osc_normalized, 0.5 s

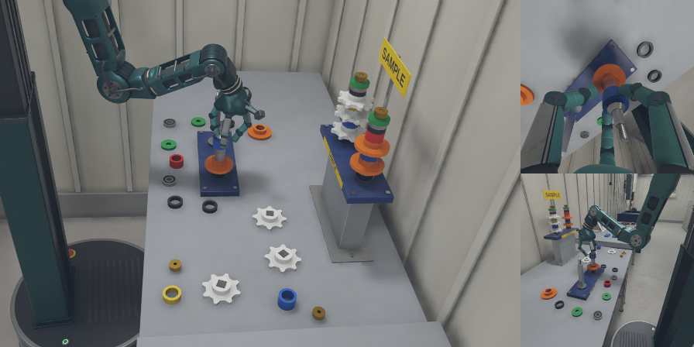R 428 -112 152, -11 -1 -99, -98 -14 11, 41, tips 0 -26 152, 26 15 153, -27 15 154. Base. Camera 158 -1297 995, 24 75 -62, 97 -24 9

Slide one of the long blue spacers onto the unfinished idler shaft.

[0.001, 0.002, -0.211, -0.063, 0.413, 0.000, 0.65, 0.000, 0.000, 0.000, 0.000, 0.000, 0.000, 0.000, 0.000, 0.000, 0.000, 0.000, 0.000]
